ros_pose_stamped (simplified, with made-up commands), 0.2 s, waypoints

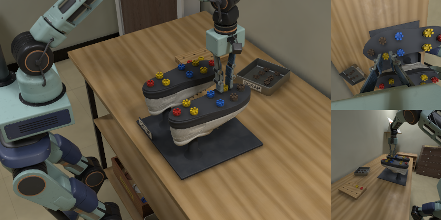R 540 -271 219, 1 0 -100, -98 -18 -1, 22. Base. Camera -14 -1314 1044, 26 74 -62, 93 -37 -6
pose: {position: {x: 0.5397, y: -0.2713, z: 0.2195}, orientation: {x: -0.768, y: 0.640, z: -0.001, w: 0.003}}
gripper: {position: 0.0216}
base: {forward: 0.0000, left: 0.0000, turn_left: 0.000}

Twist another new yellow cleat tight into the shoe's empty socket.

pose: {position: {x: 0.5400, y: -0.2711, z: 0.2182}, orientation: {x: -0.446, y: 0.895, z: 0.002, w: 0.002}}
gripper: {position: 0.0007}
base: {forward: -0.0001, left: 0.0000, turn_left: 0.000}
